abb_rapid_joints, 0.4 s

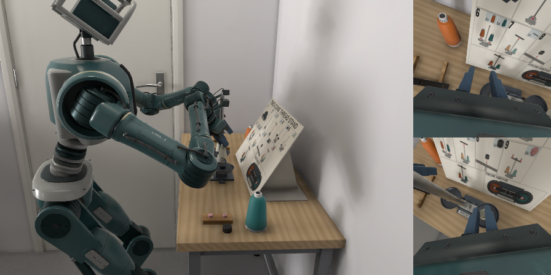R joints 58 24 -64 118 38 -90 -129, 467 -9 161, 53 26 -80, 44 -90 0, 13. L joints 48 40 -47 110 -143 86 44, 548 189 144, 59 -5 -81, -8 -100 0, 34. Torso joints 353. Base. Camera 126 -1149 594, 22 92 -33, 97 -23 1
T_ROB_R: MoveAbsJ [58.3,24.2,-64.5,117.8,38.4,-89.8,-129.2], vmax, fine, tool0;
T_ROB_R: g_MoveTo 13.5;
T_ROB_L: MoveAbsJ [47.7,39.5,-46.6,110.4,-143.1,86.2,44.4], vmax, fine, tool0;
T_ROB_L: g_MoveTo 34.5;
Set_torso [353.0];
Set_base [0.0,0.0,0.0];

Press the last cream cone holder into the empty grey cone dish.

T_ROB_R: MoveAbsJ [56.7,24.8,-65.8,117.4,36.5,-87.9,-129.1], vmax, fine, tool0;
T_ROB_R: g_MoveTo 0.5;
Set_base [0.0,0.1,0.0];
